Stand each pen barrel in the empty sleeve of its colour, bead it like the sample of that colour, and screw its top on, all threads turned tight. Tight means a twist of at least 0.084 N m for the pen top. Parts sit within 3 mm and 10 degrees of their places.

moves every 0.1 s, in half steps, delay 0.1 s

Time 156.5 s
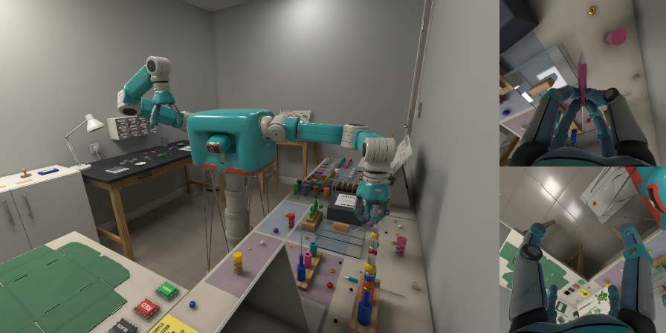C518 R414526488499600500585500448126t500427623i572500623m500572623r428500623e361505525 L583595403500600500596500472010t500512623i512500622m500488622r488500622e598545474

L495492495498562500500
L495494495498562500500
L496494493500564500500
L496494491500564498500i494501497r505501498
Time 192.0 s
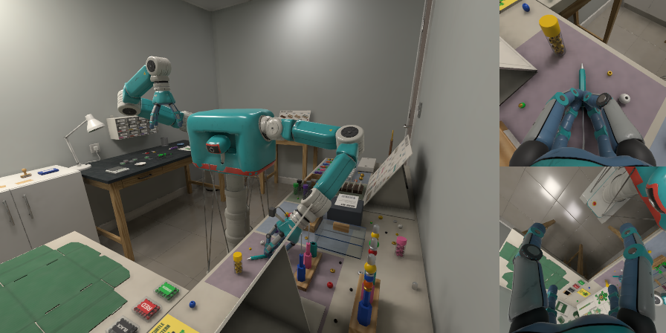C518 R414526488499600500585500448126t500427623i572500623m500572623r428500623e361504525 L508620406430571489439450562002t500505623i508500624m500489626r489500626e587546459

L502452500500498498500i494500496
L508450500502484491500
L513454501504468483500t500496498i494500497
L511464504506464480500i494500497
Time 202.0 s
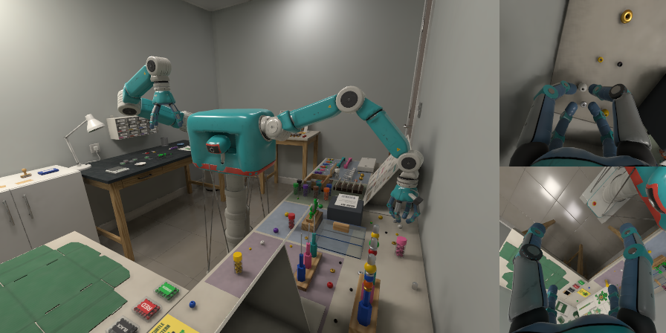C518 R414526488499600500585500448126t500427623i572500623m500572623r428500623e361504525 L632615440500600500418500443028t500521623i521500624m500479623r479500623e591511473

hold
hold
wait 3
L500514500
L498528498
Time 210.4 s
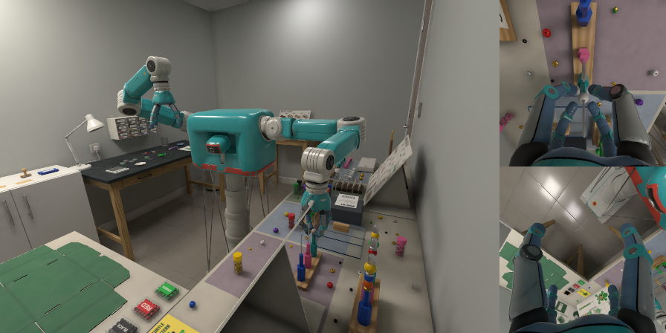C518 R414526488499600500585500448126t500427623i572500623m500572623r428500623e361504525 L543600402500600500403500475028t500520623i520500623m500479623r480500623e587537458

hold
L500468502t500502500i502500500m500498500r498500500
L500436502
L500418502r498500500
L497418507
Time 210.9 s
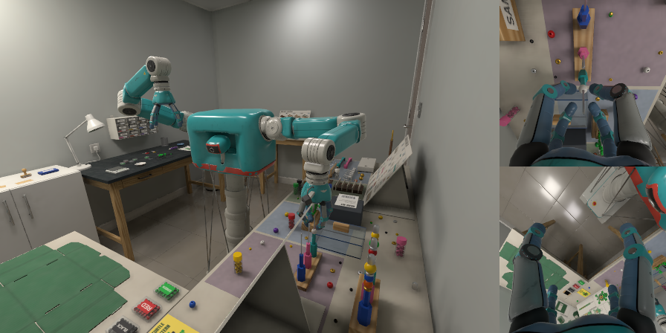C518 R414526488499600500585500448126t500427623i572500623m500572623r428500623e361504525 L543592402500600500403500474031t500522623i522500623m500478623r478500623e587533459

L489440523502490500500
L476468540502480500500
L467492554500472500500
L462508561500466500500
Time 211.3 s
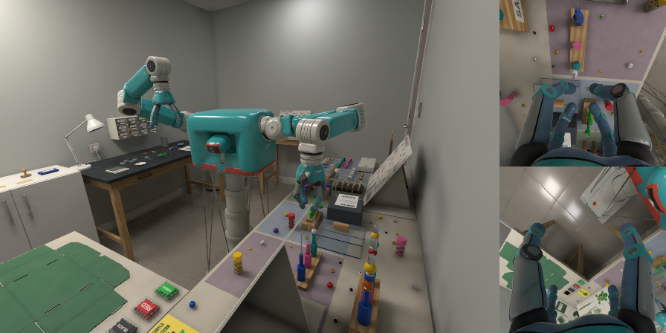C518 R414526488499600500585500448126t500427623i572500623m500572623r428500623e361504525 L539581408500600500406500465031t500522623i522500623m500477623r478500623e588525461

L462520561500464502500
L463530559500466502500
L465538557502466502500
L468544552502464500500
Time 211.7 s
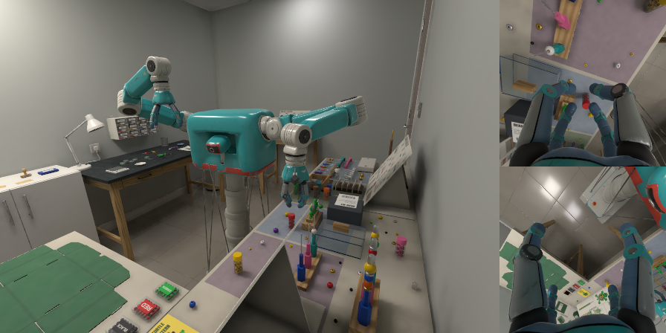C518 R414526488499600500585500448126t500427623i572500623m500572623r428500623e361504525 L530587421500600500419500441031t500522623i522500623m500477623r477500623e588520463

L469548547500464500500
L471552545500464500500
L472554543500464502500
L474556540500466502500
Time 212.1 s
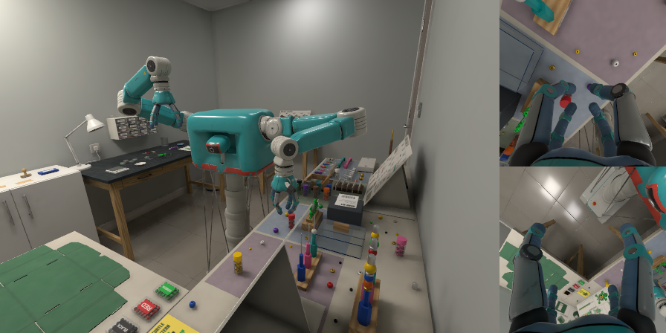C518 R414526488499600500585500448126t500427623i572500623m500572623r428500623e361504525 L523598432500600500438500422031t500522623i522500623m500477623r477500623e588529460

L477556538500470500500
L482554532500474500500
L489548523
L495540513500496500500
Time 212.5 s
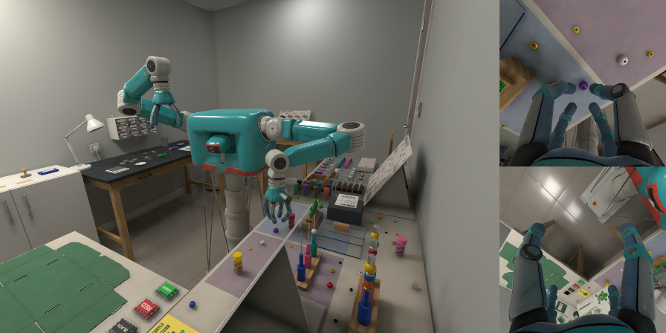C518 R414526488499600500585500448126t500427623i572500623m500572623r428500623e361504525 L518611439500600500456500410031t500522623i522500623m500477623r477500623e587542458

L497522505
hold
hold
hold
hold
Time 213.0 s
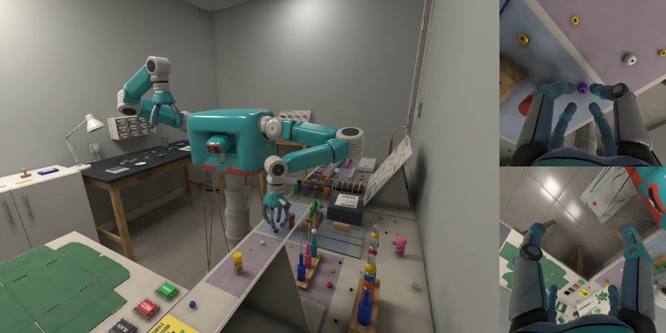C518 R414526488499600500585500448126t500427623i572500623m500572623r428500623e361504525 L518615440500600500456500410031t500522623i522500623m500477623r477500623e586547458

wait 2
L502514502
L502528502
L500530502
L500524500
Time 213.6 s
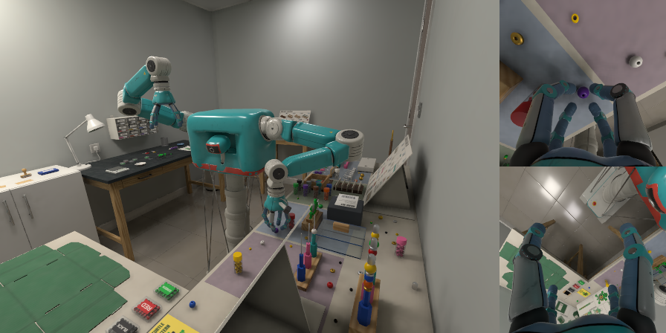C518 R414526488499600500585500448126t500427623i572500623m500572623r428500623e361504525 L518620440500600500456500410031t500522623i522500623m500477623r477500623e586550458

L500516502
L500510502
L500504500
L500502500
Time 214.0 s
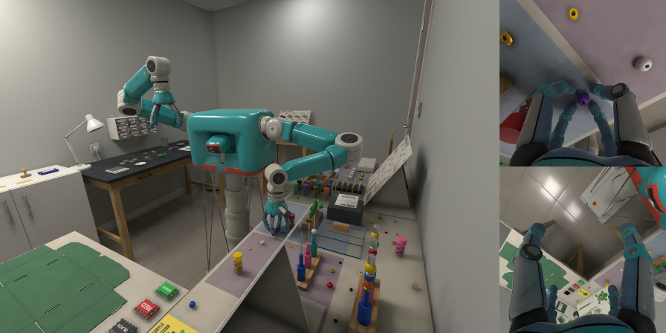C518 R414526488499600500585500448126t500427623i572500623m500572623r428500623e361504525 L518623440500600500456500410031t500522623i522500623m500477623r478500623e586553458

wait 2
Lt500496500i496500500m500504500r505500500
hold
Lt500496500i496500500m500504500r505500500
Lt500496500i495500500m500504500r505500500
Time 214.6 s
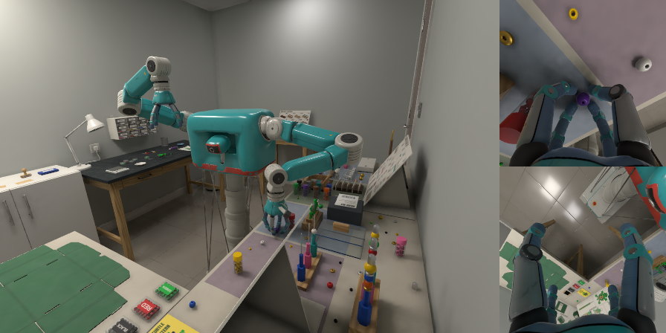C518 R414526488499600500585500448126t500427623i572500623m500572623r428500623e361504525 L518623440500600500456500410026t500519623i520500623m500480623r481500623e586553458

Lt500496500m500504500r505500500
Lt500496500i496500500m500504500r505500500
Lt500496500i495500500m500504500r505500500
Lt500496500m500505500r505500500
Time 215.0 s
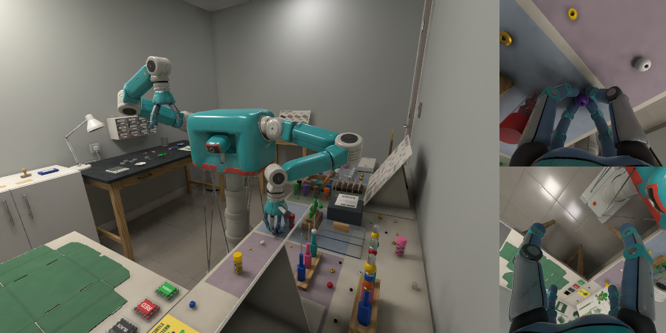C518 R414526488500600500585500448126t500427623i572500623m500572623r428500623e361504525 L518623440500600500456500410017t500514623i516500623m500483623r485500624e586553458

Lt500499499i498500499m500502499r503500498
Lt500496497i493500496m500508496r508500495
Lt500493496i490500494m500510494r511500494
Lm500509496
Lt500494497i491500496r509500496
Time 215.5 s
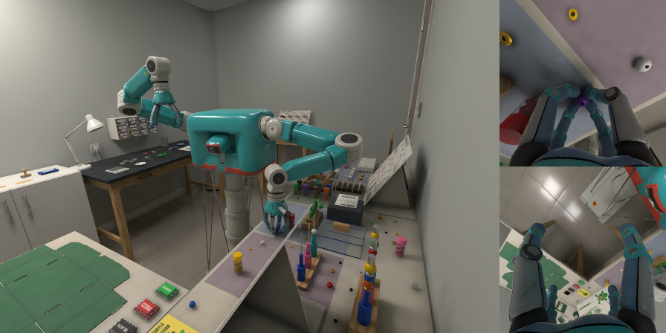C518 R414526488499600500585500448126t500427623i572500623m500572623r428500623e361504525 L518623440500600500456500410015t500513623i515500622m500485622r486500623e586553458

hold
hold
L500492502
L502480502
L500466500
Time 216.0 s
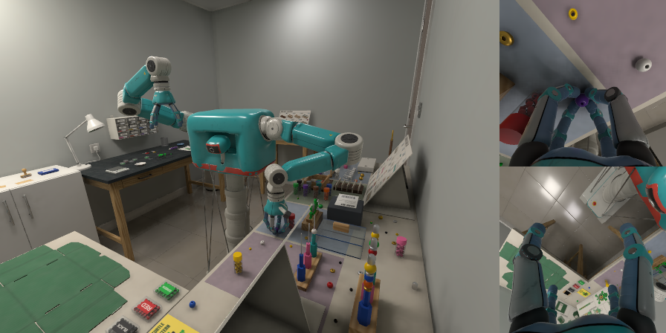C518 R414526488499600500585500448126t500427623i572500623m500572623r428500623e361504525 L518623440500600500456500410015t500513622i515500622m500485622r486500623e586553458

L502456498500498500500
L508444482500492500500
L514434460500484500500
L520434441502476500500
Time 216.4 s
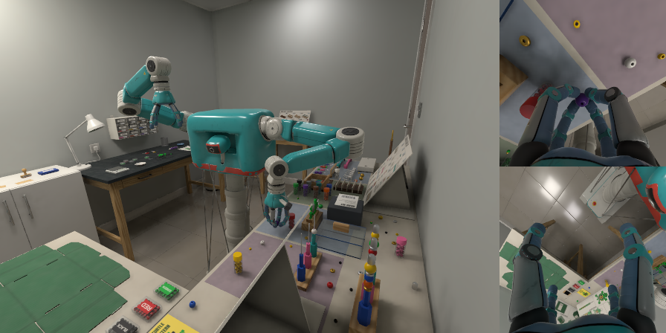C518 R414526488499600500585500448126t500427623i572500623m500572623r428500623e361504525 L519614438500600500459500409015t500513622i515500622m500485623r486500623e587546458

L526436429502470500500
L529436424500466500500
L527436425500466500500
L527438425500466500500
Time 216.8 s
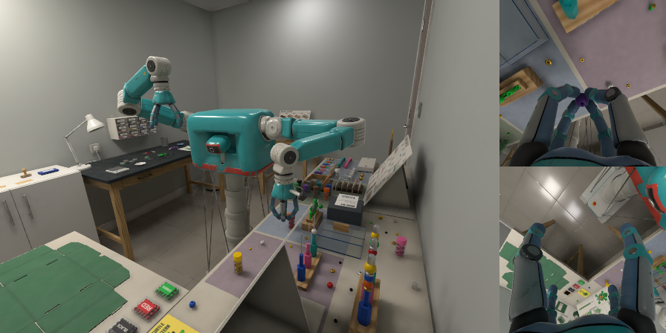C518 R414526488499600500585500448126t500427623i572500623m500572623r428500623e361504525 L524600423500600500480500402015t500513622i515500622m500485623r486500623e587537458

L527438425500466500500
L527438425500466500500
L527440427500468500500
L526444429500470500500
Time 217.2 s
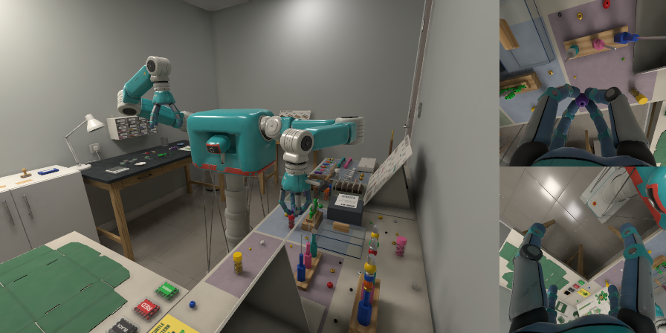C518 R414526488499600500585500448126t500427623i572500623m500572623r428500623e361504525 L530586406500600501506501400015t500513622i515500622m500485623r486500623e583536454

L523456436500474498500
L519482453498484498500
L512506471498494500500
L506510489
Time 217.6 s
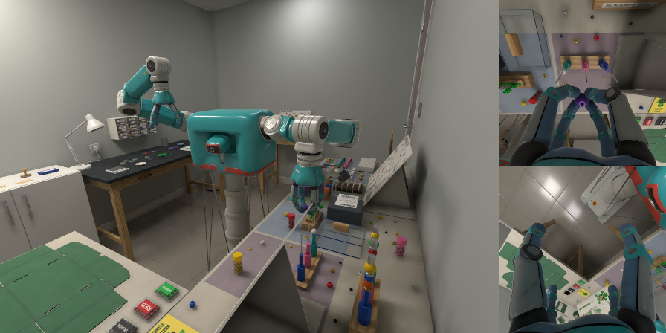C518 R414526488499600500585500448126t500427623i572500623m500572623r428500623e361504525 L535578392500600501524501403015t500513622i515500622m500485623r486500623e578537449

hold
hold
hold
hold
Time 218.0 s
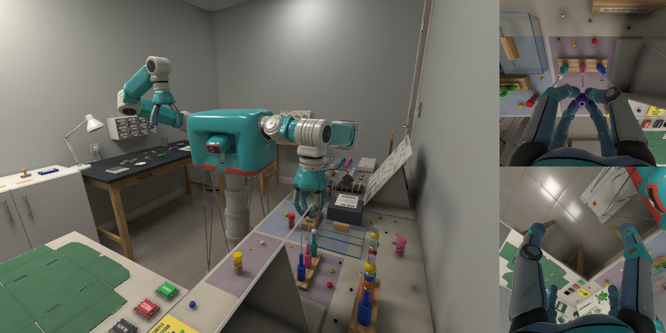C518 R414526488499600500585500448126t500427623i572500623m500572623r428500623e361504525 L535580390499600500525500403015t500513622i515500622m500485623r486500623e577538448

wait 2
L502512498
L503526497
L504526499
L502520500
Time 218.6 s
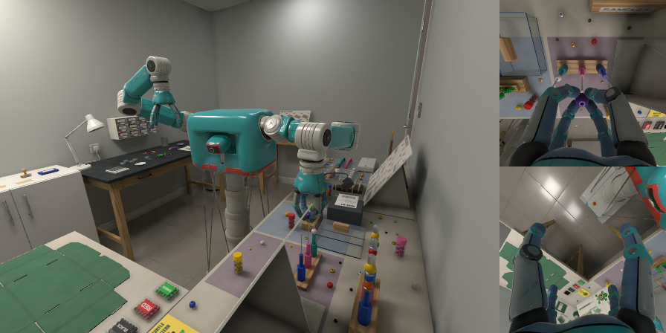C518 R414526488499600500585500448126t500427623i572500623m500572623r428500623e361504525 L536583390500600500525500403015t500513622i515500622m500485623r486500623e577539448

L500518500
L500522502
L500530502
L500536502
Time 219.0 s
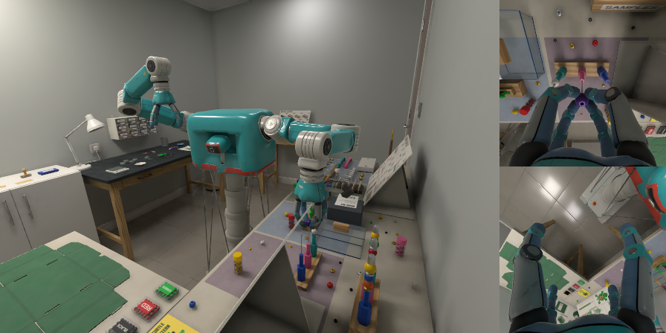C518 R414526488499600500585500448126t500427623i572500623m500572623r428500623e361504525 L536588390500600500525500403015t500513622i515500622m500485623r486500623e577541449

L500536500
L502536500
L500534502
L500528502
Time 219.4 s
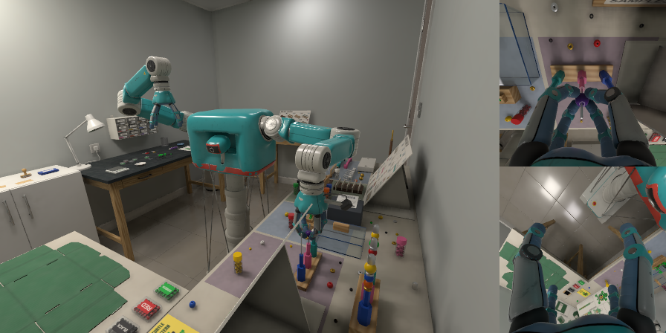C518 R414526488499600500585500448126t500427623i572500623m500572623r428500623e361504525 L536596390499600500525500403015t500513622i515500622m500485623r486500623e577544449

L500514502
hold
hold
hold
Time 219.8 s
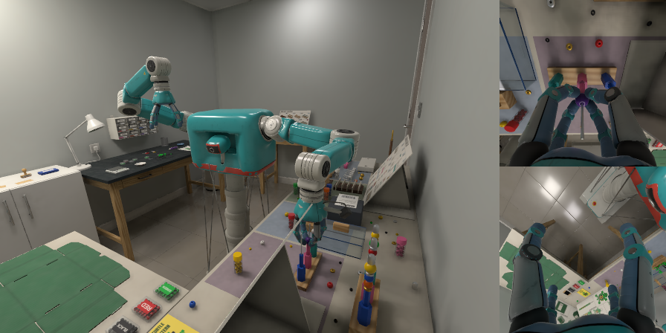C518 R414526488499600500585500448126t500427623i572500623m500572623r428500623e361504525 L536601390499600500525500403015t500513622i515500622m500485623r486500623e577546449

Lt500497499i496500498m500505498r505500498
Lt500501500i499500500m500501500r501500500
Lt500502500i501500500m500498500r499500500
L502498500t500503500i503500500m500497500r497500500
Lt500503500i504500500m500496500r496500500
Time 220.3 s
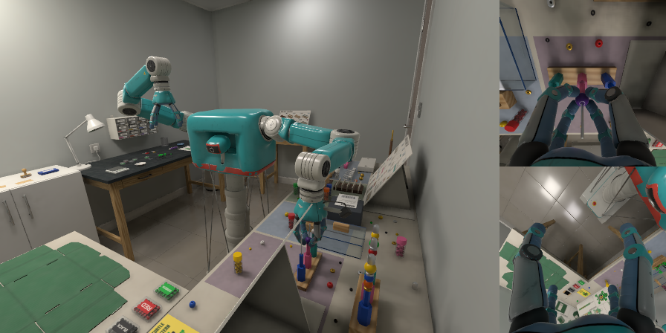C518 R414526488499600500585500448126t500427623i572500623m500572623r428500623e361504525 L536601390499600500525500403018t500515623i516500623m500484623r485500623e578546449

L500498502t500505500i505500500m500495500r494500500
Lt500505500
Lr496500500
hold
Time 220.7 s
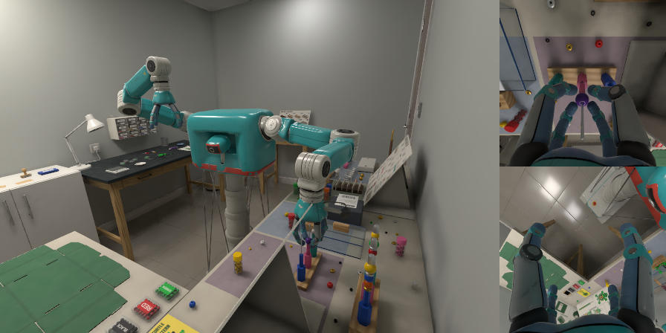C518 R414526488499600500585500448126t500427623i572500623m500572623r428500623e361504525 L536601390499600500525500403027t500520623i520500623m500479623r480500623e577546449

Li501500500
hold
Lt500501500
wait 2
L500470502
L500442502
L500428502
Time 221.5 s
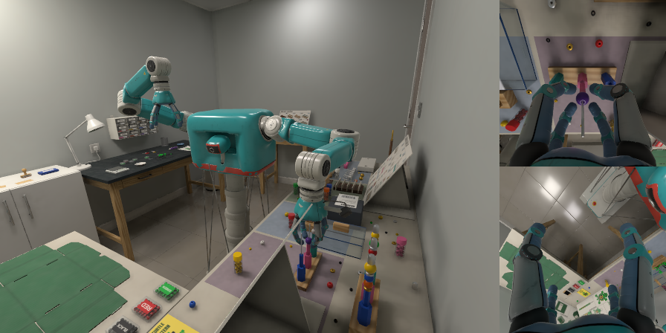C518 R414526488499600500585500448126t500427623i572500623m500572623r428500623e361504525 L536598390499600500525500403031t500522623i522500623m500478623r478500623e578545449

L500426502
L502432500
L500446502
L500468502
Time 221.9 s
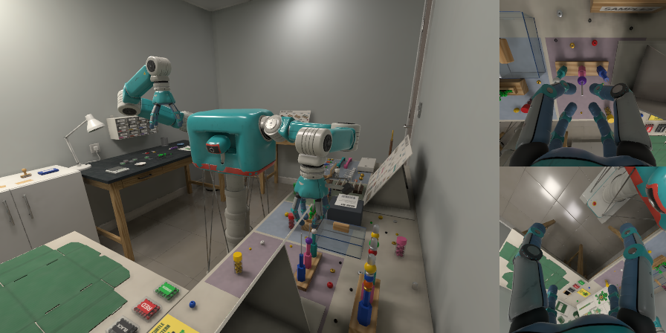C518 R414526488499600500585500448126t500427623i572500623m500572623r428500623e361504525 L536583390499600500525500403031t500522623i522500623m500478623r478500623e577539448

hold
hold
hold
B499500500
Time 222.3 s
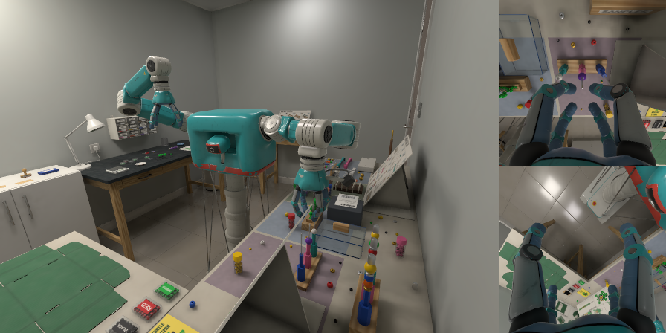C518 R414526488499600500585500448126t500427623i572500623m500572623r428500623e361504525 L536580390500600500525500403031t500522623i522500623m500478623r478500623e577538448

B492500500
B479500500
B465500500
B454500501
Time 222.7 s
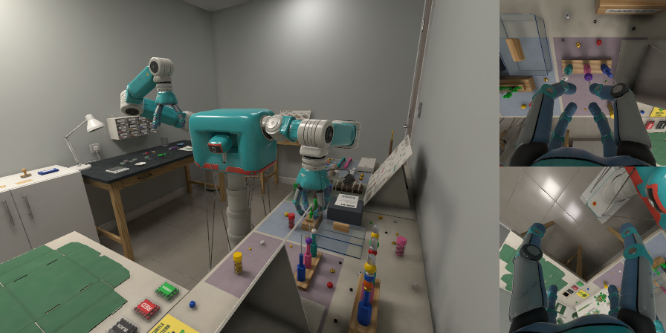C518 R417526493500600500585500448126t500427623i572500623m500572623r428500623e363504529 L539580395500600501525501403031t500522623i522500623m500478623r478500623e579538452

B447500501
B445500501
B448500501
B455500501
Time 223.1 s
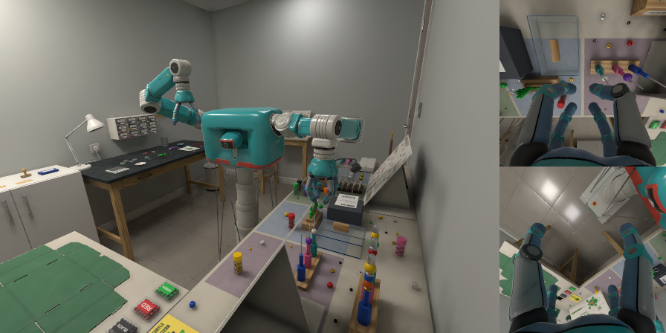C518 R430526514499600500585500448126t500427623i572500623m500572623r428500623e375504548 L551580415499600500525500403031t500522623i522500623m500478623r478500623e591538471

B466500501
B481500501
hold
hold
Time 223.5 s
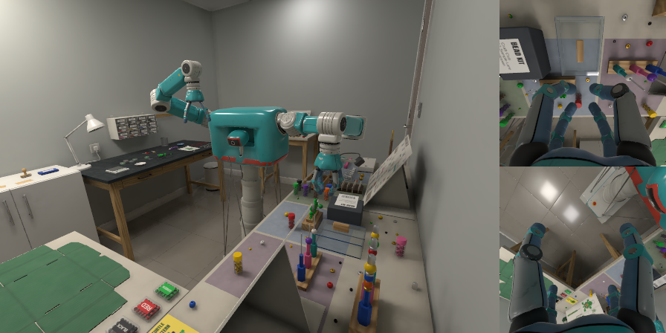C518 R436525524499600500585500448126t500427623i572500623m500572623r428500623e383504560 L558579426499600500525500403031t500522623i522500623m500478623r478500623e599538483

hold
hold
hold
hold
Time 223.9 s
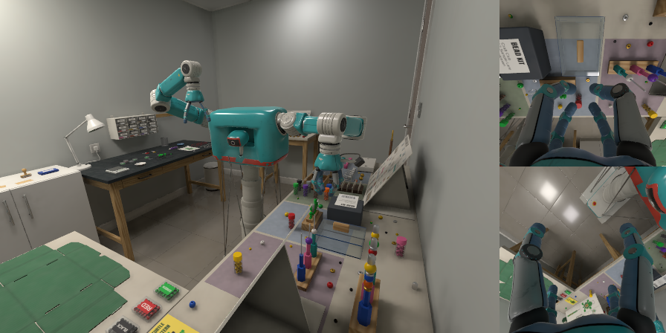C518 R436526524499600500585500448126t500427623i572500623m500572623r428500623e383504561 L558580426499600500525500403031t500522623i522500623m500478623r478500623e599538484

hold
hold
hold
Lt500497501i500500501m500500501r500500501
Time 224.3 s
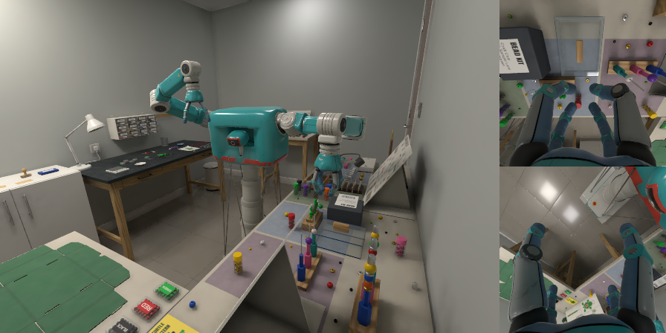C518 R436526524499600500585500448126t500427623i572500623m500572623r428500623e383504561 L558580425500600500525500403031t500522623i522500623m500478623r478500623e599538484

Lt500487501i497500502m500502503r501500503
Lt500471497i497500506m500503506r503500505
Lt500462489i496500506m500504506r504500506
Lt500467486i497500505m500504504r504500504
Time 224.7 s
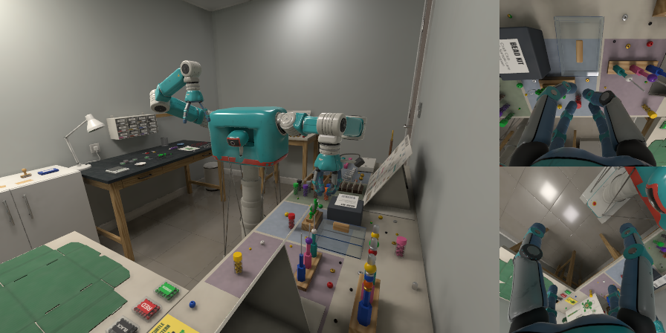C518 R436526524499600500585500448126t500427623i572500623m500572623r428500623e383504561 L558580425500600500525500403011t500502623i521500628m500478628r478500628e599538484

hold
Lm500499501r503500500
Lt500496497i497500499m500502499r503500499
Lt500501501i494500493m500508494r510500492
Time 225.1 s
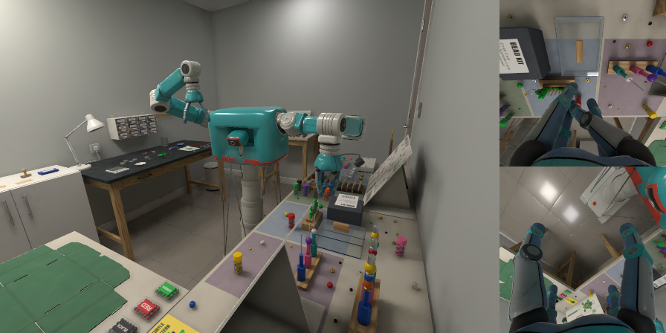C518 R436526524499600500585500448126t500427623i572500623m500572623r428500623e383504561 L558580425500600500525500403000t500481615i519500631m500475632r481500630e599538484

Lt500509505i496500479m500511480r504500480
Lt500517508i500500467m500507465r497500467
Lt500515508i508500469m500502465r491500472
Lt500513507m500503473
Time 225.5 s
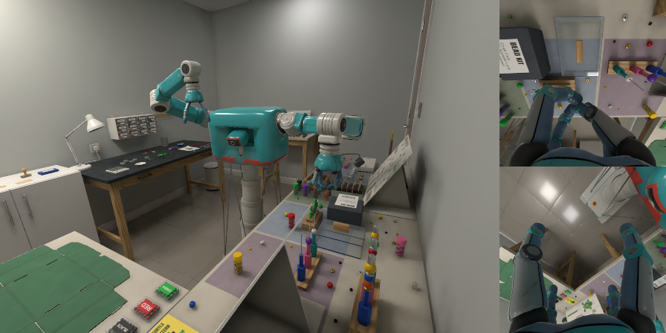C518 R436526524499600500585500448126t500427623i572500623m500572623r428500623e383504561 L558580425500600500525500403000t500488617i512500605m500479613r488500605e599538484

Lt500506502m500498490r495500494
Lt500504501i503500497m500497497r496500498
Lm500499498r498500497
Lt500503501
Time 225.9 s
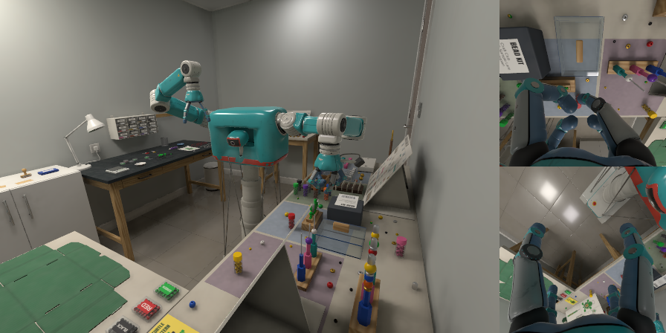C518 R436526524499600500585500448126t500427623i572500623m500572623r428500623e383504561 L558580425500600500525500403005t500499623i518500591m500481593r481500593e599538484

Lt500503501i501500500
Lt500503501
Lt500503501
Lt500505502
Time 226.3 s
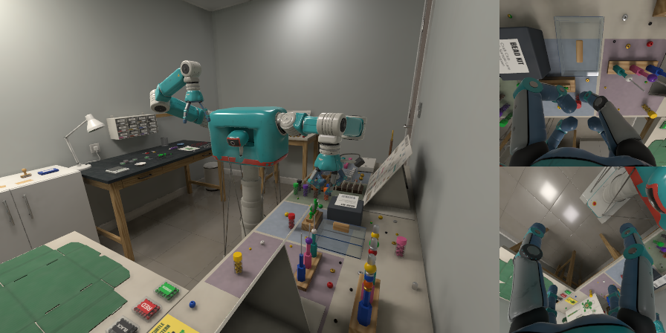C518 R436526524499600500585500448126t500427623i572500623m500572623r428500623e383504561 L558580425500600500525500403008t500503624i519500591m500481591r481500591e599538484

Lt500508504
Lt500508504
Lt500508503
Lt500508502
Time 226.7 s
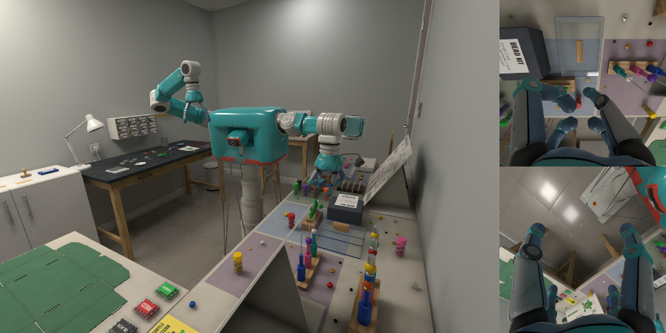C518 R436526524499600500585500448126t500427623i572500623m500572623r428500623e383504561 L558580425500600500525500403017t500511628i519500591m500481591r481500591e599538484

Lt500507502
Lt500507502
Lt500507501
hold
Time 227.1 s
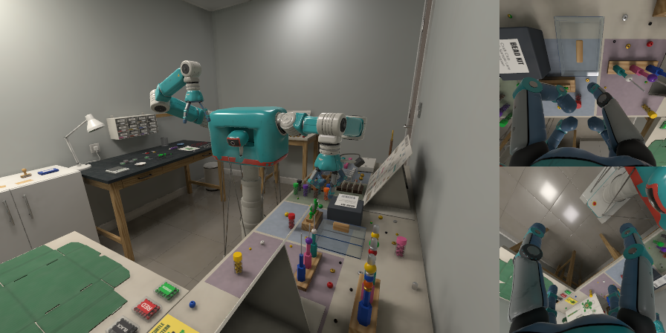C518 R436526523499600500585500448126t500427623i572500623m500572623r428500623e383504561 L558580425500600500525500403026t500520631i519500591m500481591r481500591e599538484

Lt500504500
Lt500504500
Lt500504500
Lt500504500
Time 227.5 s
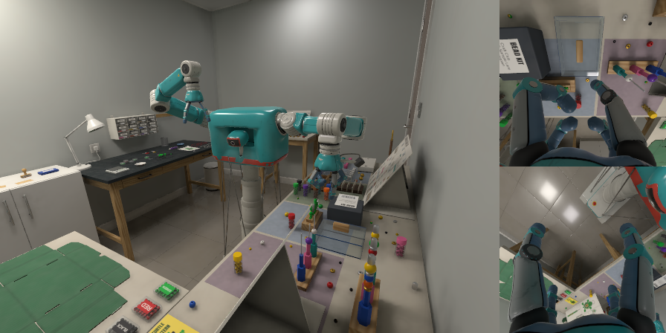C518 R436526523499600500585500448126t500427623i572500623m500572623r428500623e383504561 L558580425500600500525500403032t500526631i519500591m500481591r481500591e599538484

Lt500504500
Lt500504500
Lt500504500
Lt500504500
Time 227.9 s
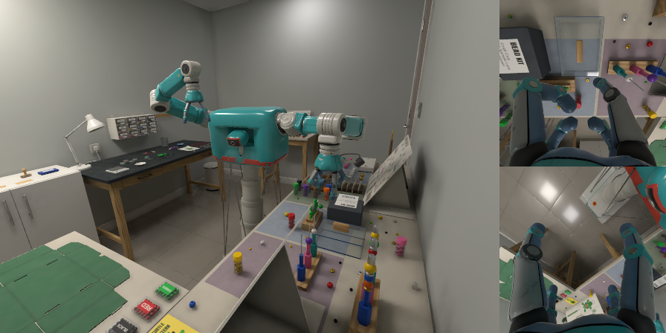C518 R436526523499600500585500448126t500427623i572500623m500572623r428500623e383504561 L558580425500600500525500403037t500531631i519500591m500481591r481500591e599538484

Lt500504500
Lt500504500
Lt500504500
Lt500504500
